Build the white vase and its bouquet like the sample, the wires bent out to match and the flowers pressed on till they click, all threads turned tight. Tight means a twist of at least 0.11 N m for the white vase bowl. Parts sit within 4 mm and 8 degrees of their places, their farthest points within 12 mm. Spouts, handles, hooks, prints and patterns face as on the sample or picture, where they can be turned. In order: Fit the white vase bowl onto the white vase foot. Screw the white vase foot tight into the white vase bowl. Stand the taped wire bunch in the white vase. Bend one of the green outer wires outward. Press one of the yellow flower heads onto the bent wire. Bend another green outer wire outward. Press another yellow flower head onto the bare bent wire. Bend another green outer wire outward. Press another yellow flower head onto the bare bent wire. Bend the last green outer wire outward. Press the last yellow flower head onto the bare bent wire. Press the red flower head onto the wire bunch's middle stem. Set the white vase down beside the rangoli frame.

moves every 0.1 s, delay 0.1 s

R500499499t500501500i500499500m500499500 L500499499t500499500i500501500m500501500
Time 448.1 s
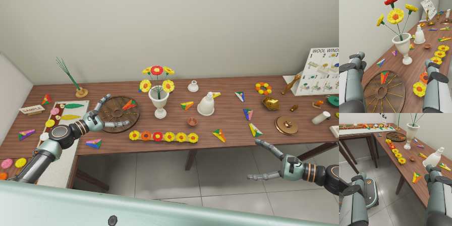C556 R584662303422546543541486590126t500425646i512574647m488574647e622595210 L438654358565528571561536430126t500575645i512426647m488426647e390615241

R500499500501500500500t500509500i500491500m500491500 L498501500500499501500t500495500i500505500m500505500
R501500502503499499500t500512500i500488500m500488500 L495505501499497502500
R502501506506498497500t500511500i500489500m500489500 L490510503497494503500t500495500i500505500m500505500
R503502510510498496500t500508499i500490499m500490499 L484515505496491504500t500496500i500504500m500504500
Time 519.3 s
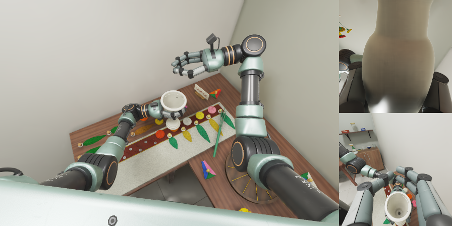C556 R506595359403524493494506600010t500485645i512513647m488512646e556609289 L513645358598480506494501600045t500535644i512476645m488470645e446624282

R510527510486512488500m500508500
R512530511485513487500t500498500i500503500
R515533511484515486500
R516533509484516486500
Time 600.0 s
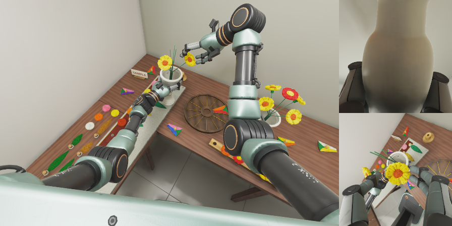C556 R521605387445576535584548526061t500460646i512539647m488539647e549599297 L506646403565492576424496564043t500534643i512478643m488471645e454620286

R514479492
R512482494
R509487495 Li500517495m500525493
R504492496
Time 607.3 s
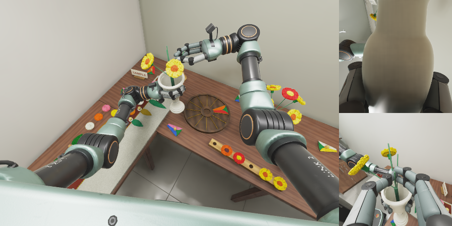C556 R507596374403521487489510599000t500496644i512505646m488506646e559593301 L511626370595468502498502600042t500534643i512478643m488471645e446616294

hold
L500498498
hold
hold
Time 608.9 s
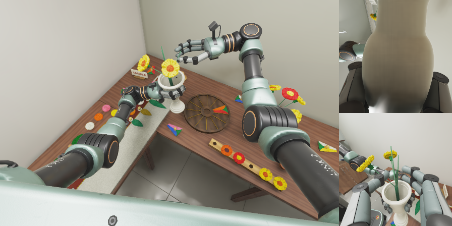C556 R509593374403519486488510599038t500472647i512527648m488528648e561592302 L511626370595468502498501600042t500534643i512478643m488471644e447616295

R510476501
R511481499501501499500 L500500497501500501500
R512489495503502498500 L499503495502499502500
R514503488504504496500 L498508493504499503500
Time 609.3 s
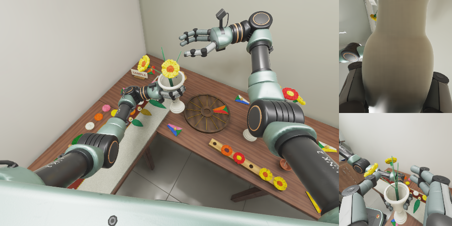C556 R513585375403520487489509599065t500458646i512541647m488540647e563588304 L511626370595469502498500600042t500534643i512478643m488471644e446616294

R516516481505506495500 L495512493506498504500
R518532474505508492500 L491516495507496506500
R520541469505509491500 L488518498507494508500
R522547466503510490500 L483519503507493509500
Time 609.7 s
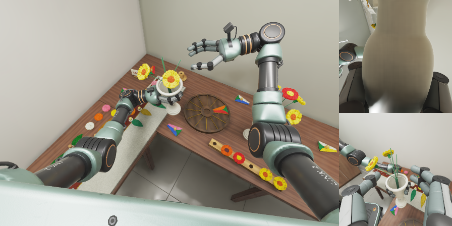C556 R520595367405530499499502600065t500458646i512541647m488541647e566602295 L509633369597475504494491599042t500534643i512478643m488471644e444618292

R524550464502510489500 L479519507506493509500
R525549466500510488500 L477516511504492509500
R527549466498510488500 L475515514503491509500
R529548466496510488500 L474512514503492508500
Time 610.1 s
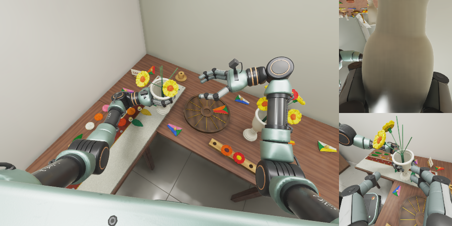C556 R531617354412545514515499599065t500458646i512541647m488541647e573619275 L500641373598487513485483597042t500534643i512478643m488471644e439619291

R531548466495510487500 L474510515502492508500
R533546466494510487500 L478507513502493507500
R533543467494509488500 L483505509501494505500
R535542468493508487500 L488503506501496504500
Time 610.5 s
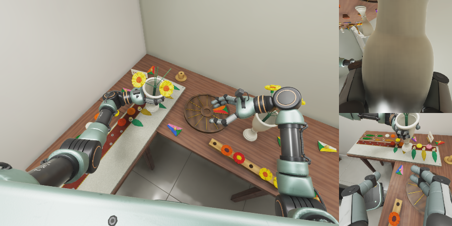C556 R545637340425562522530502595065t500458646i512541647m488541647e583625254 L490646380597496523476477594042t500534643i512478643m488471644e434618292

R537542468493508486500 L493502504500497503500
R539540468493508487500 L497500502
R541538468493507487500
R543535468493506486500
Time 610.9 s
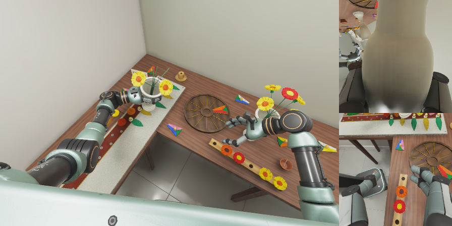C556 R562656327441577523542505591065t500458646i512541647m488541647e593624236 L487648382596499527473477594042t500534643i512478643m488471644e432618292

R544534468492506486500
R546531469493506486500
R548529468493506485500
R550525469493505485500
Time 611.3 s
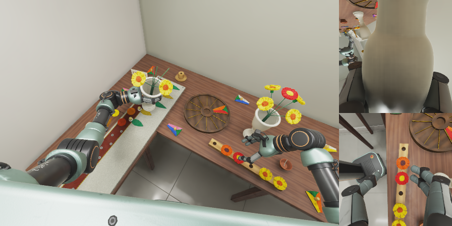C556 R581670314460590518551505586065t500458646i512541647m488541647e604617224 L487648382596499527474477594042t500534643i512478643m488471644e432618292

R551524469493505486500
R547522473494504487500
R542522476495503488500
R533521481496502490500
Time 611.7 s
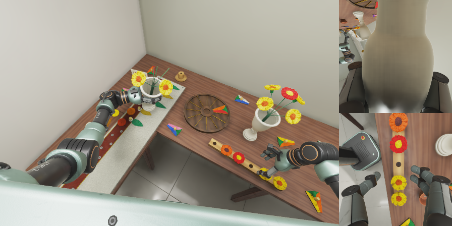C556 R603681302480597511557502582065t500458646i512541647m488541647e613608217 L487647382596499527474477594042t500534643i512478643m488471644e432618292

R523519486498502493500
R513515492499501496500
R506510495499500498500
R501504498
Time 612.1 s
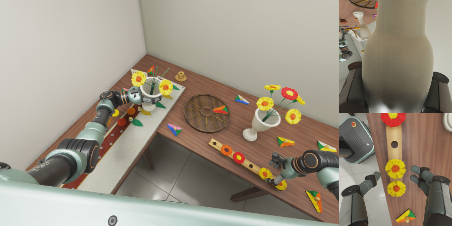C556 R612689297488599508559500581065t500458646i512541647m488541647e613607216 L487648382596499527473477594042t500534643i512478643m488471644e432618292

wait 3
R499499499
hold
R499499500 L498499499
hold
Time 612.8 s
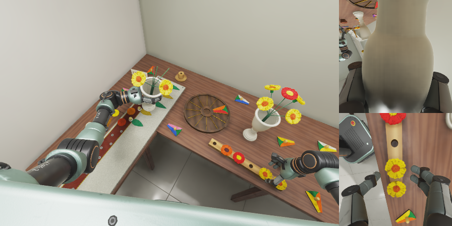C556 R612690296488599508559500581065t500458646i512541647m488541647e612608216 L487648382596499527474477594042t500534643i512478643m488471644e432618292

hold
hold
R499502500
R499507500
R498513500
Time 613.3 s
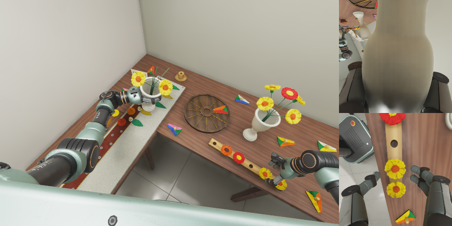C556 R612690297488599508559500581065t500458646i512541647m488541647e611609216 L487648382596499527474477594042t500534643i512478643m488471644e432618292

R497516499500501499500
R497515499
R498510500
hold
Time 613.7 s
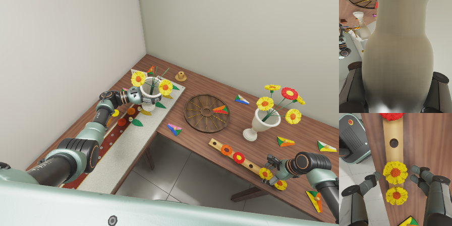C556 R611697297489599508559500581065t500458646i512541647m488541647e607614217 L487648382596499527473477594042t500534643i512478643m488471644e432618292

R500500499
hold
hold
Rt500504500i500496500m500496500
Rt500505500i500495500m500495500
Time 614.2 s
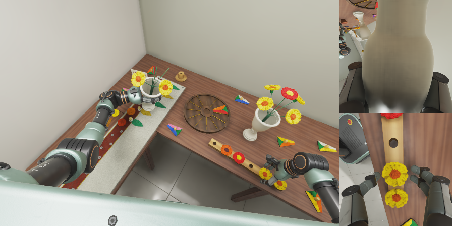C556 R611698297489599508559500581065t500458646i512541647m488541647e606614218 L487648382596499527473477594042t500534643i512478643m488471644e432618292

Rt500505500i500495500
Rt500505500i500495500m500495500
Rt500505500i500495500m500495500
Rt500505500i500495500m500495500
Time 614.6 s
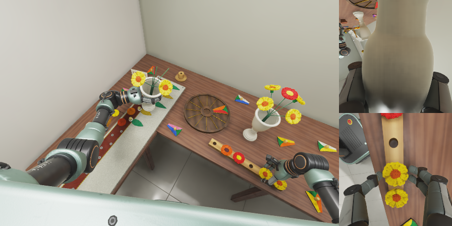C556 R611698297489599508559500581054t500464646i512535647m488535647e606614218 L487648382596499527473477594042t500534643i512478643m488471644e432618292

Rt500502500i500495500m500495500
Ri500499500m500499500
Rt500514497i500491498m500490498
Rt500528491i500481495m500480495
Rt500537485i500473492m500472491
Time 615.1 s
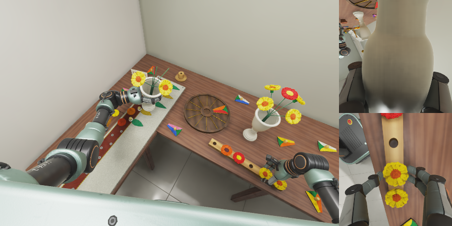C556 R611698297489599508559500581048t500467646i512532647m488533647e606614218 L487648382596499527473477594042t500534643i512478643m488471644e432618292

R499497499i500473492m500472491
R499494499t500535486i500471491m500470491
R500489499
R500485499
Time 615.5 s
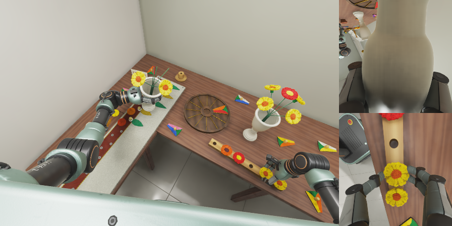C556 R611697297489599508559500581046t500469645i512532646m488532647e606614218 L487648382596499527473477594042t500534643i512478643m488471644e432618292

R498481500501500501500
R494478502
R487478507502500502500
R479479513504499504500
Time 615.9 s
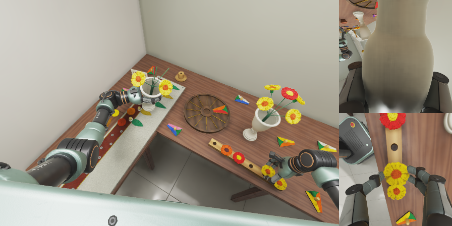C556 R610689298488599509559499581046t500469645i512532646m488532647e611610216 L487648382596499527474477594042t500534643i512478643m488471644e432618292

R468481521506499506500
R459482527507499508500 L500498499501501500500
R453482533508498509500
R450481536509498509500
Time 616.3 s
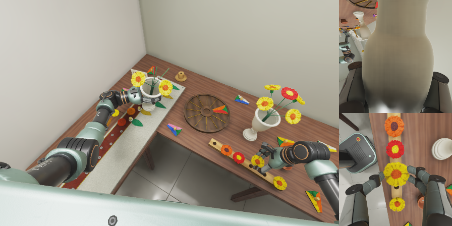C556 R595681308479596517558498581046t500469645i512532646m488532647e608613218 L487648382596499526474476594042t500534643i512478643m488471644e432618293

R449478537509498510500
R451476537509498510500
R453473538509497509500
R455471537508497509500
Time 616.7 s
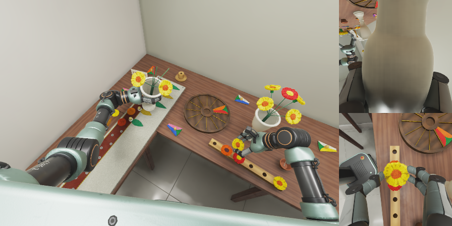C556 R574672325465589529556495583046t500469645i512532646m488532647e594623227 L487648382597498526474476594042t500534643i512478643m488471644e432617293

R456468538507497509500
R458467537506497509500
R459465536506496508500
R460464536505495508500
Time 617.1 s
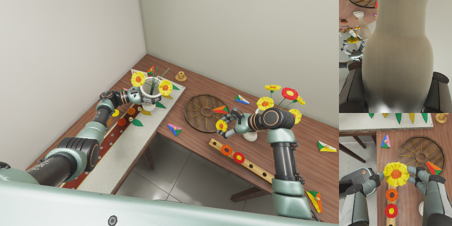C556 R555658342453581535553494585046t500469645i512532646m488532647e579629241 L487648382596498526474476594042t500534643i512478643m488471644e432617292

R461463535504494508500
R460460535503493508500
R461460534501491507500
R461459533499490507500
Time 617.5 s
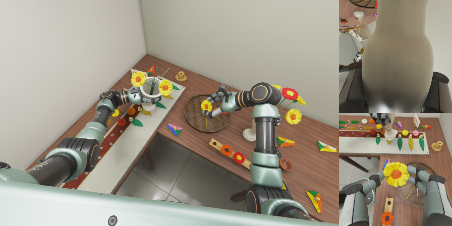C556 R538642357441573534545495589046t500469645i512532646m488532647e566627260 L487648382596498526474476594042t500534643i512478643m488471644e432617292

R464459531496488506500
R470461527494487504500
R476462524492487503500
R483468519490488502500
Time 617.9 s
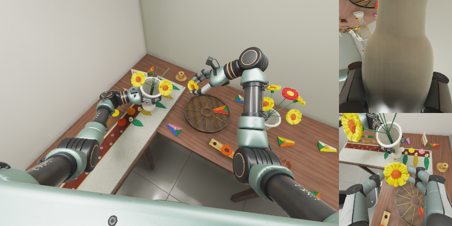C556 R523626370431570517528505596046t500469645i512532646m488532647e558615283 L487648381596498526474476594042t500534643i512478643m488471644e432618292

R491473513490489501500
R496480507491492500500
R500486503493494499500
R501491500496497499500
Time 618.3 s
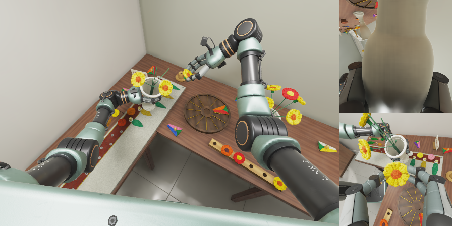C556 R519616375429570496514519597046t500469645i512532646m488532647e557598299 L487648381596498526474476594042t500534643i512478643m488471644e432618292

R502495499498499500500
hold
hold
hold
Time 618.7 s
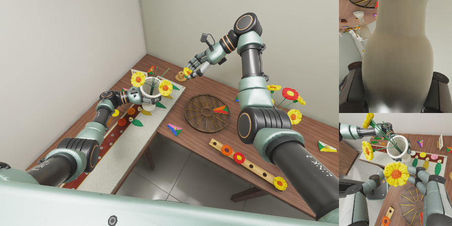C556 R519614375429570493512522597046t500469645i512532646m488532647e558593302 L487648381597498526474476594042t500534643i512478643m488471644e432618292

hold
hold
R501499498 L501498499
hold
hold
L501498498
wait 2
R497497499
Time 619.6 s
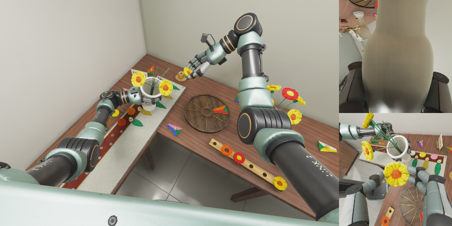C556 R520614375429570493512522597046t500469645i512532646m488532647e558593302 L487648381597498526474476594042t500534643i512478643m488471644e432618292

R492494501
R485489504500499499500
R479485507499499499500
R475483508
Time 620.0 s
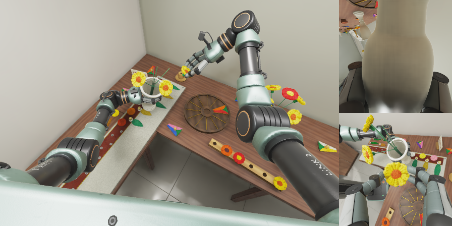C556 R516613377429570492512522597046t500469645i512532646m488532647e556591303 L487648381597498526474476594042t500534643i512478643m488471644e432618292

R476485507
R481490504500500500500
R486494502
R491499500500500500500
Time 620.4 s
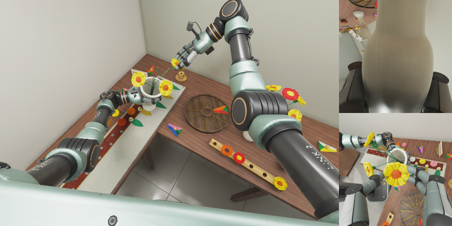C556 R507607380430571491511523597046t500469645i512532646m488532647e551582307 L487648381596498526474476594042t500534643i512478643m488471644e433618292

R494502498
R496505497
R495504496
R494502496501500499500
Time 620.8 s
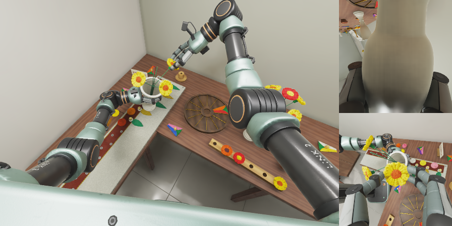C556 R503608381430571491511523597046t500469645i512532646m488532647e549581307 L487648381597498526474476594042t500534643i512478643m488471644e432618292

R493501496501500498500
R492500495501500497500
R492501495501500497500
R491503494501501497500
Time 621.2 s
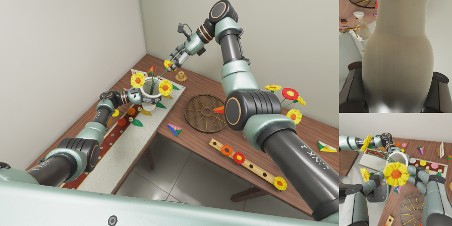C556 R500609380432573492512522597046t500469645i512532646m488532647e547582306 L487648381596498526474476594042t500534643i512478643m488471644e432618292

R492507494501501497500
R491509494502501497500
R490510493502501497500
R490511493t500533488m500470490 Li500517496m500524494
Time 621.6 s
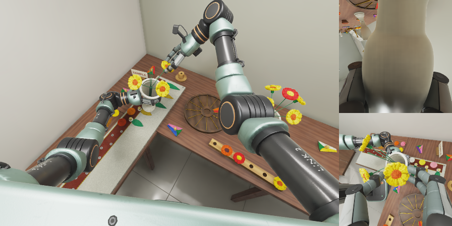C556 R497610379435576495514519597046t500469645i512532646m488533647e543584305 L486649381597498526474476594042t500534643i512478643m488471644e432617292

R491511493500500498500t500534486i500472491m500471491
hold
R496509495
R499507496499500501500
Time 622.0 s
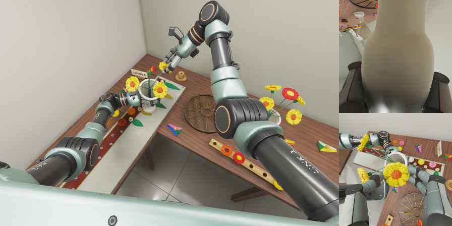C556 R495611378437578496515516597046t500469644i512532646m488533647e541586304 L486650380596496526474476594044t500535643i512478643m488471644e432617292

R502504498498499502500
R506501499497499503500
R508498500497499504500
R509495499498499504500
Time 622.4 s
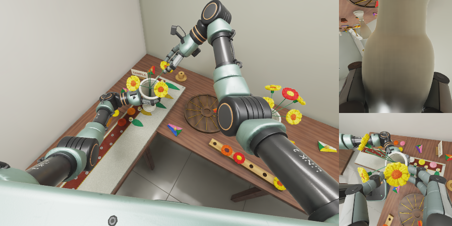C556 R497610379435576495514519597046t500470644i512533646m488533647e543584305 L486649381596496526474476593043t500535643i512478643m488471644e432617293

R508493499498499503500
R506493499499499501500
R505493499
hold
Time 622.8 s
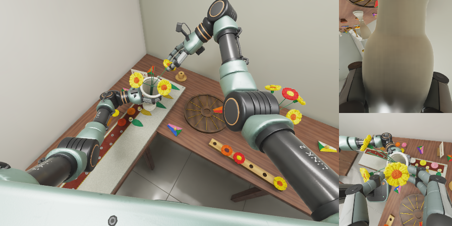C556 R500608380433573492512522597046t500470644i512533646m488533647e546582306 L487647381597498526474476594042t500534643i512478643m488471644e432618292

hold
hold
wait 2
R501498497
R502497497
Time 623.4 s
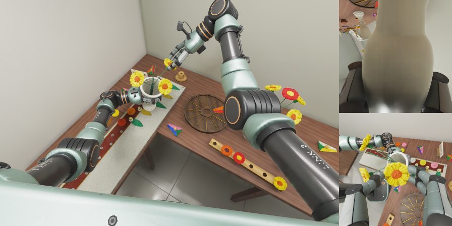C556 R500607380433573492512522597046t500470644i512533646m488533647e547581307 L487648381597498526474476594042t500534643i512478643m488471644e432618292

hold
hold
hold
R503499498499503500500 L502498500500498500500
R507500499498506501500 L504497503499497500500
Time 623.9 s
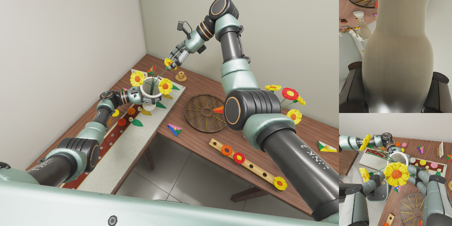C556 R501607380433573492512522597046t500470644i512533646m488533647e547581307 L487648381597498526474476594042t500534643i512478643m488471644e432618292

R512501501495510502500 L508497505498494499500
R515501503493514502500 L511497508498491498500
R517502504492516502500 L513498510498490498500
R516502504492517502500 L513497511498490498500
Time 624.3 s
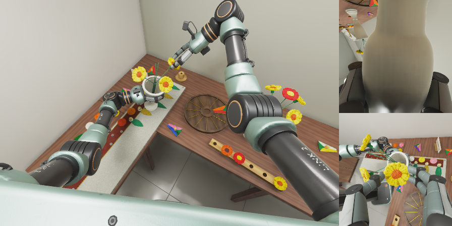C556 R505608381430572496525529593046t500470644i512533646m488533647e549585305 L490647384594497534466479592042t500534643i512478643m488471644e435619290

R515501504493518501500 L513497511498490498500
R514501503493519501500 L513498511497489498500
R513499502492519501500 L513497511497489498500
R512499501492518500500 L512497511498489498500
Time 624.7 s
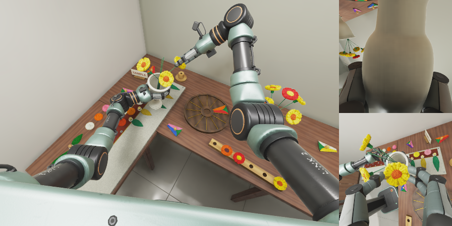C556 R511609384429570507547539579046t500470644i512533646m488533647e552591303 L495647390588495548452484586042t500534643i512478643m488471644e439621287

R511498502493518499500 L513497511498489498500
R510498502494518499500 L513498511497490498500
R509497502494519499500 L513497511497490498500
R508497502494519498500 L513497512497489498500
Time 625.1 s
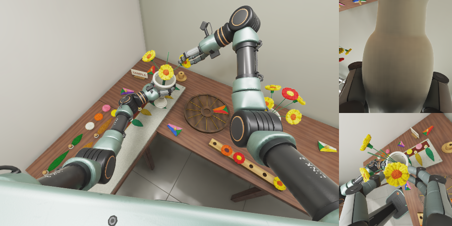C556 R516609386433572518566546559046t500470644i512533646m488533647e553595300 L500646396579494561439489578042t500534643i512478643m488471644e445622285

R506496501494518498500 L513497511498489498500
R505496501495517498500 L512497510498490498500
R503497501497513498500 L509498507498493498500
R501498500498508498500 L506498505498495499500
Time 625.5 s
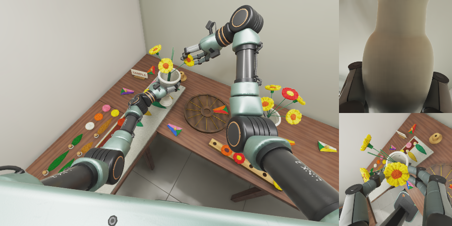C556 R519608387441576529580548536046t500470644i512533646m488533647e551598298 L505646401569494572427494568042t500534643i512478643m488471644e451621285

R500498499499504499500
hold
L500497499500500500500
hold
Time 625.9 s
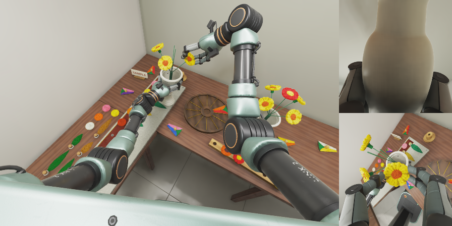C556 R519607388445577533584547528046t500470644i512533646m488533647e549598298 L507646403565494576424496565042t500534643i512478643m488471644e454621285

hold
R501500498
R501501498500500501500
R501501497501500502500
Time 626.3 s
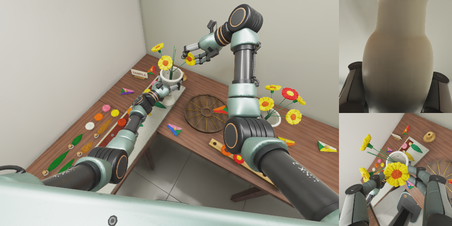C556 R520607388445577533583548528046t500470644i512533646m488533647e549598298 L507646403565494575424496565042t500534643i512478643m488471644e453621285

R502501497501500502500
hold
hold
hold
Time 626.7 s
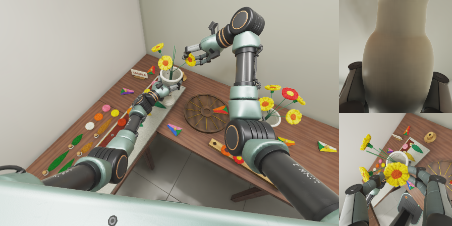C556 R520608388443575533582549529046t500470644i512533646m488533647e550600297 L507646403565494575424496565042t500534643i512478643m488471644e453621286

Rt500518495i500485497m500484497
Rt500500501i500499500m500499500
Rt500499500i500501500m500501500
Rt500498500i500503500m500503500
Rt500498499i500504500m500504500
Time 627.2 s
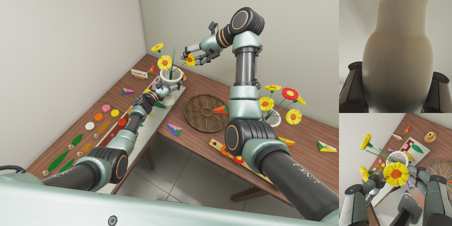C556 R520608388443576533582549529050t500467645i512534646m488535647e550600297 L507646403565494575424496565042t500534643i512478643m488471644e453621286

Rt500494500i500505500m500505500
Rt500493500i500505500
Rt500495501i500502500m500502500
hold
